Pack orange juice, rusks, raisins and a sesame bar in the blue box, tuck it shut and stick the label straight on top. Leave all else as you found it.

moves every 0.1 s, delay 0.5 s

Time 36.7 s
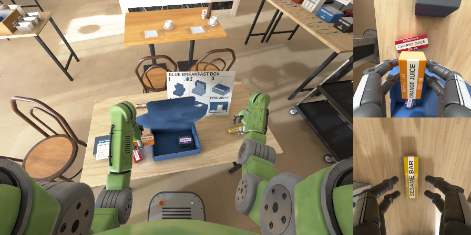C557 R598696362500600500521500402055t518464647i518536646m482536646r482464646e568623292 L451672327501600499477501597042t518529646i518471646m482471646r482529646e449633254 E500557

Le501482498
L501499499
hold
hold
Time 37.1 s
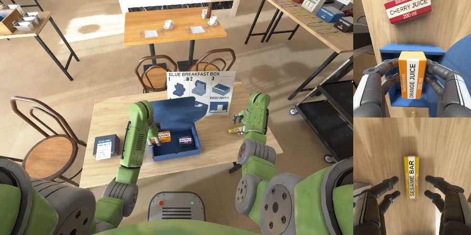C557 R598696362500600500521500402055t518464647i518536646m482536646r482464646e568623291 L474676334511599501482501598042t518529646i518471646m482471646r482529646e452638261 E500557

hold
hold
L499499500
L499499500
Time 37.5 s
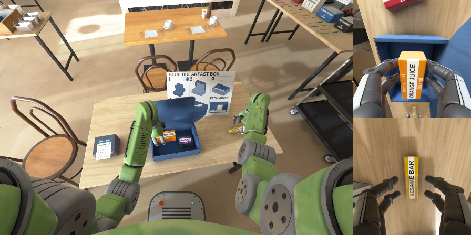C557 R598696362500600500521500402055t518464647i518536646m482536646r482464646e568623291 L477677334513599502483500599042t518529646i518471646m482471646r482529646e453638261 E500557

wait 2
R500511500 L500514499
R500522501t500503500i500497500m500498500r500503500 L500529499
R500523500t500508500i500492500m500492500r500508500 L500538499
R500516500t500512500i500488500m500488500r500512500 L500539499
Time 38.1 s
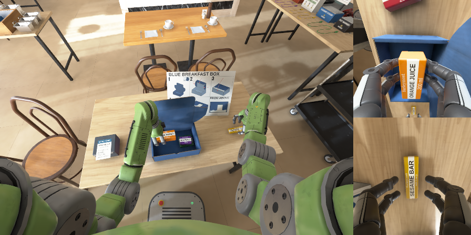C557 R598696362500600500521500402055t518464647i518536646m482536646r482464646e568623291 L477677335513599502483500599042t518529646i518471646m482471646r482529646e453638261 E500557

R500508499501501499500t500512500i500488500m500488500r500512500 L499534498
R499504497t500512500i500488500m500488500r500512500 L499527498
R498504497500500500500t500505500i500489500m500489500r500510500 L500521499
Rt500504498i500495498m500495498r500504498 L500516500t500487497i500518495m500518495r500482495
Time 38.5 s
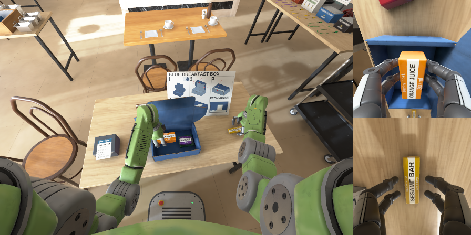C557 R598703362499600499521500402050t518467647i518533647m482534646r482467647e568624293 L477687335513599502483500599042t518529646i518471646m482471646r482529646e452641260 E500557

Rt500510496i500485495m500486495r500514495 L500509500t500496499i500506499m500506499r500494499
Rt500517493i500476490m500477490r500523490 Lt500501500i500499500m500499500r500501500
Rt500517493i500475491m500476491r500524491 Lt500501500i500499500m500499500
Rr500523491 Lt500502500i500499500m500499500r500502500
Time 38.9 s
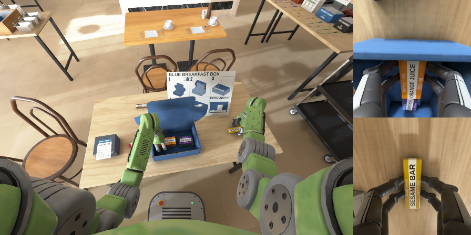C557 R599705363501600501520500402032t518477647i518525647m482525647r482476647e569624294 L477699335513599502483500599042t518529646i518471646m482471646r482529646e452643259 E500557

Lt500502500i500498500m500498500r500502500
Lt500506500i500495500m500494500r500506500
Lt500506500i500493500m500493500r500506500
Li500495500m500495500
hold
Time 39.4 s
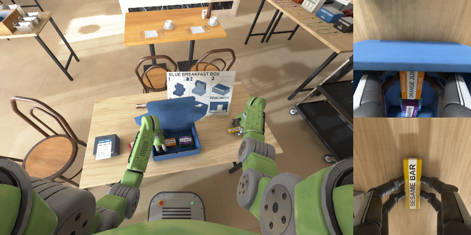C557 R599705363501600500520500402030t518478646i518524646m482524646r482477646e569624294 L477702335513599502483500599047t518531646i518468646m482468646r482531646e452644258 E500557

hold
hold
L500498499
L500490499
R498501497 L500479500
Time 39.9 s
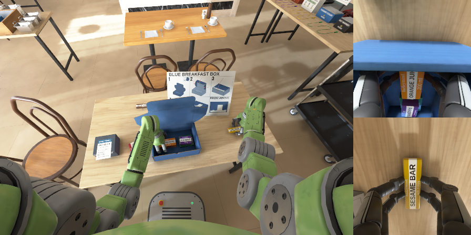C557 R599705363501600500520500402030t518478646i518524646m482524646r482477646e569624294 L477702335513599502483500599058t518537646i518463646m482463646r482537646e452644258 E500557

R498490497 L500466500
R496476496 L499456499t500498500i500502500m500503500r500497500
R486467494499500501500 L496451495501500500500t500492500i500508500m500508500r500492500
R472469487496500501500 L490453489502500501500t500488500i500512500m500512500r500488500
R462472483495499501500 L476468480505500502500t500489500i500512500m500512500r500488500
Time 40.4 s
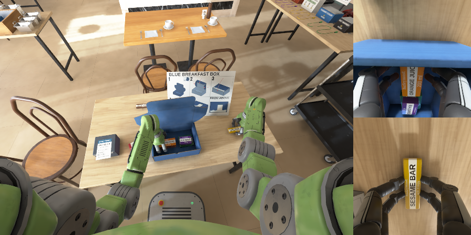C557 R599705363501600500520500402030t518478646i518524646m482524646r482477646e569624294 L477698335513599503483500599059t518538646i518462646m482462646r482537646e452643258 E500557

R455476481494499502500 L463488474506499503500t500490500i500511500m500511500r500489500
R452478481494499502500 L454502481499498505500t500497500i500505500m500506499r500494499
R451479481494499502500 L450507493493497505500i500500501m500501500r500499500
R450482483495500501500 L455509502492500503500t500500501i500500501m500501500r500499500
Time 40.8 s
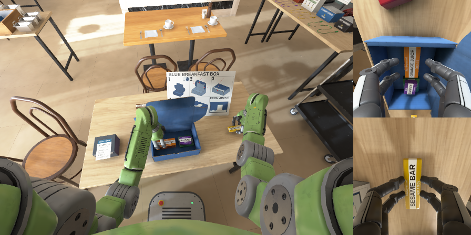C557 R593694360500600498520498402030t518478646i518524646m482524646r482477646e565624289 L475679332513599505483497598047t518531646i518468646m482468647r482531646e451640257 E500557

R449486484496500501500 L465509504495503501500t500493499i500509498m500510498r500491498
R448488484497501500500 L480506502t500499500i500502500m500501500r500499500
R446489484499501499500 Lt500496499i500506498m500505499r500495499
R445492485501501498500 L499500498t500501501i500498501m500497501r500503501
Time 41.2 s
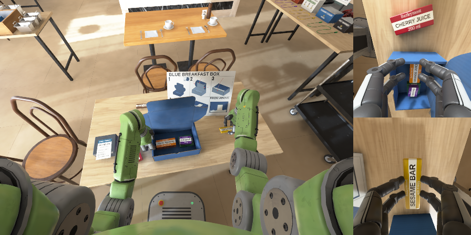C557 R574684353498600491522492403030t518478646i518524646m482524646r482477646e557624283 L458677326507600506480496598030t518523646i518477646m482478646r482522646e450639250 E500557

R445496487502502497500
R445498489502502497500 Lr500503501
R445499490502502498500
R446499491503501499500
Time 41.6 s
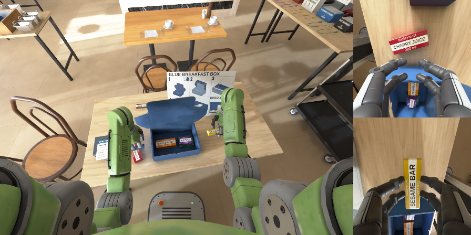C557 R553679345499599489521489403030t518478646i518524646m482524646r482477646e550624275 L448679327507600501483500599023t518520646i518481646m482482646r482518645e449638252 E500557

R446500491503501500500
R446500491503501501500
R446501492503500502500
R446502493503500503500
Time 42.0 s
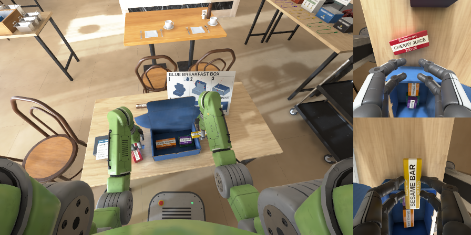C557 R530678341504600492518491402030t518478646i518524646m482524646r482477646e543626272 L448679327507600501483500599025t518520647i518480647m482480646r482520646e449638253 E500557

R447502493502500503500
R453502494502500503500
R462501496502500503500
R479500497
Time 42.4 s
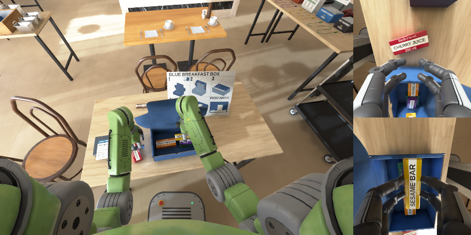C557 R509678338505600496517495402030t518478646i518524646m482524646r482477646e539628271 L448679327507600501483500599025t518520647i518480647m482480646r482520646e449638252 E500557

hold
R500499499
hold
hold
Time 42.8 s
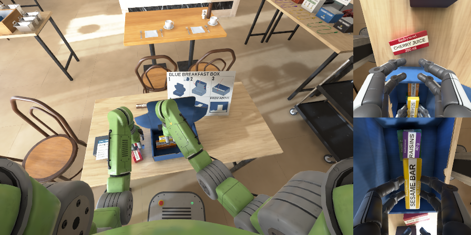C557 R487680336501600499517499401030t518478646i518524646m482524646r482477646e530629274 L448680327507600501483500599025t518520647i518480647m482480646r482520646e450638252 E500557

hold
R501500499 L501499499
R502500499
hold
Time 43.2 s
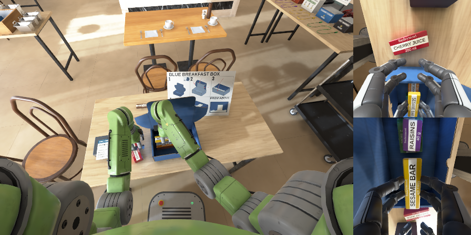C557 R485680336500600500517500401030t518478646i518524646m482524646r482477646e529629274 L448679327507600501483500599025t518520647i518480647m482480646r482520646e450638252 E500557

hold
hold
R503513501 L488492502500502497500
R504526502 L475484505500504494500
R503530501 L465477509501505491500
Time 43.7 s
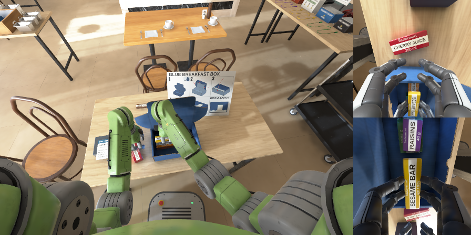C557 R485680336500600500517500401030t518478646i518524646m482524646r482477646e529629274 L449679327507600501483500599025t518520647i518480647m482480646r482520646e450638252 E500557

R501526500 L463473512502505490500
R501521499 L469467517503504490500
R501515499t500512496i500481494m500482495r500517495 L479462523504502491500
R501508499t500504499i500493499m500494499r500506499 L492460528506500494500
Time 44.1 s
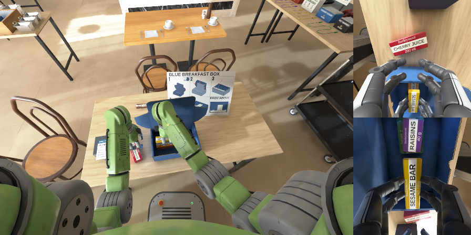C557 R486685336500600499517499401030t518478646i518524646m482524646r482477646e529631274 L444676328511599501486501599025t518520647i518480647m482480646r482520646e448636255 E500557

Rt500499500i500501500m500501500r500499500 L504460529507499497500
R502503499t500499500i500501500m500501500r500499500 L517462526504498501500
R502502499t500499500i500502500m500502500r500499500 L528464521500496506500
R502494498t500498500i500503500m500503500r500498500 L539471511495495513500
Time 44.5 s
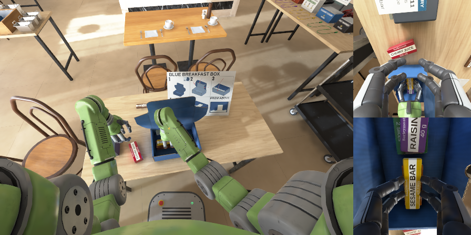C557 R486694336500600499517499401030t518478646i518524646m482524646r482477646e530633273 L432665334525597503491499600025t518520647i518480647m482480646r482520646e444630262 E500557

R502483498t500494500i500506501m500506501r500495500 L544479504492495516500
R502467499t500493500i500507500m500507500r500493500e500498501 L537491507493496513500e518472510
R505457498t500503500i500498500m500498500r500502500e499499502 L524501513497498507500e510485515
R513454498501499499500t500505500i500495500 L511504511499499502500
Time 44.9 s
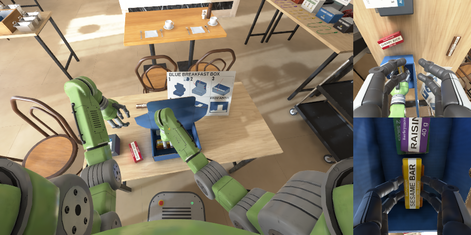C557 R486695337500600500517500401034t518476646i518526646m482525646r482475646e530633274 L437647347525596509488493599025t518520647i518480647m482480646r482520646e442618274 E500557

R524457498502499498500t500505500i500489500m500490500r500504500
R534461498502499498500t500505500i500496500m500496500r500504500
R540465498503500499500i500496500m500496500r500504500 L500499498
R542467501504500501500i500497500m500497500
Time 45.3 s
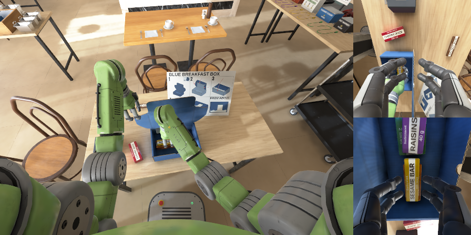C557 R487683336500600500517500401044t518471646i518531646m482531646r482470646e530633273 L450643351506600501483500599025t518520647i518480647m482480646r482520646e448607278 E500557

R543466504504501504500i500498500m500498500r500501500
R542466508505502507500t500507498i500490497m500490497r500509497
R542467510506502509500t500502500i500498500m500498500r500502500
R541468512505502510500t500507498i500490497m500491497r500510497
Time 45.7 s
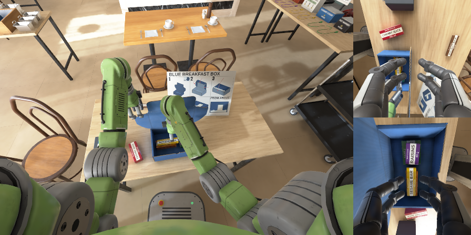C557 R500666336501600505518504402029t518478646i518523646m482523646r482476646e536628269 L451643352507600501483500599025t518520647i518480647m482480646r482520646e449607279 E500557

R540468515504502510500t500496501i500504502m500504502r500497502
R539471522501502506500
R535478530497500502500i500506502r500495502
R525489538492498495500
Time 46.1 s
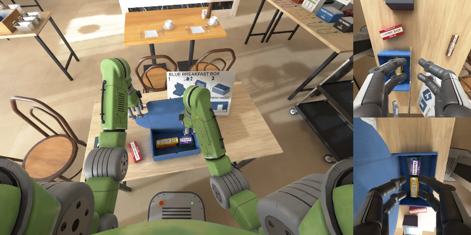C557 R517652340491599513515514402017t518483645i518517645m482517645r482482645e543625266 L451643352507600501483500599025t518520647i518480647m482480646r482520646e449607279 E500557

R515499543488496490500
R502505539489497490500
R492508530494498493500
R491507516
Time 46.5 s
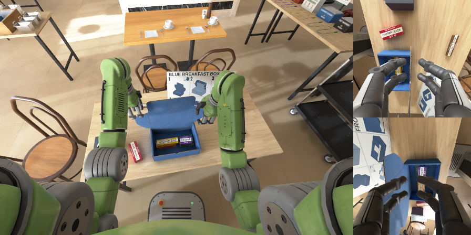C557 R533641349481597514512516402023t518480646i518519647m482520646r482480646e547617274 L451643353507600501483500599025t518520647i518480647m482480646r482520646e449607279 E500557

hold
hold
Re499486497
Re499485498
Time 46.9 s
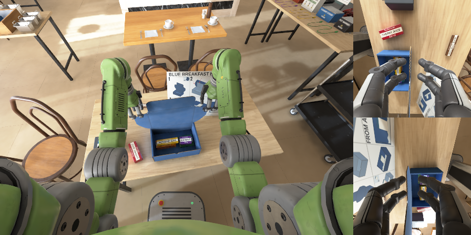C557 R536642364492600498517499401025t518479646i518520647m482520647r482480646e545605292 L451643352507600501483500599025t518520647i518480647m482480646r482520646e449607278 E500557

Re499484498
R499500501
R498500500 L499501500
Re499484498
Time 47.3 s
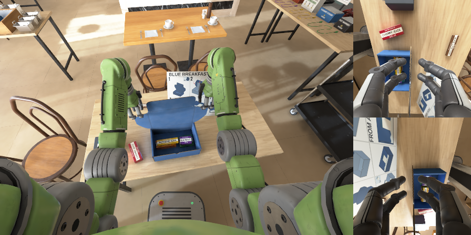C557 R535643366493600499517500402025t518479646i518520647m482520647r482480646e545606294 L451643352507600501483500599025t518520647i518480647m482480646r482520646e449607279 E500557

hold
hold
hold
R501509499 L500508498
